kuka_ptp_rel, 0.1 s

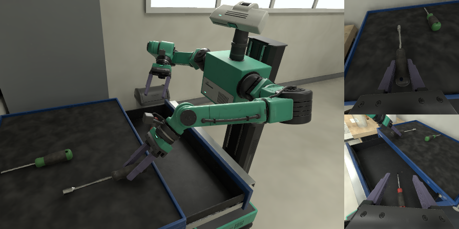R joints 47 68 -28 131 -91 63 5, 404 -55 1046, 50 62 -60, 77 -63 -1, 64. L joints -49 121 47 92 -98 40 37, 613 269 989, 74 0 -67, 0 -100 0, 33. Torso joints 696. Camera 733 732 1475, -40 -75 -52, -90 43 6

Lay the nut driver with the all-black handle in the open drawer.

R: PTP_REL {A1 0.06, A2 -0.07, A3 -0.04, A4 0.00, A5 -0.06, A6 0.05, A7 0.05}
L: PTP_REL {A1 2.11, A2 -3.12, A3 0.39, A4 1.28, A5 3.09, A6 1.46, A7 -6.07}
L: GRIP(0.0)
